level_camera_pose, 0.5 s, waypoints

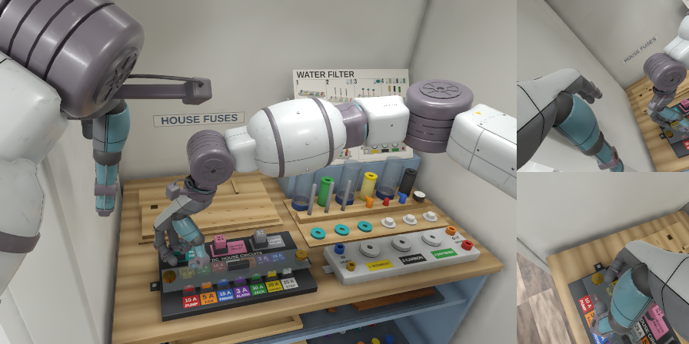R -118 560 523, 24 90 -37, -77 41 50, 27, tips 24 25 135, 25 90 136, 9 54 93. L -190 240 400, -19 96 18, 34 24 -91, 119, tips 22 14 152, 30 -130 154, 6 -130 154. Base. Camera 650, 4 52 85, 100 -7 0
R471640381524590463423541550027t500500500i500500500m500500500 L452560350481596518534524409119t500500500i500500500m500500500 B500500500

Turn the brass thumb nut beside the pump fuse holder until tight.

R465644381511596475407518532021t501504498i501494499m500500499
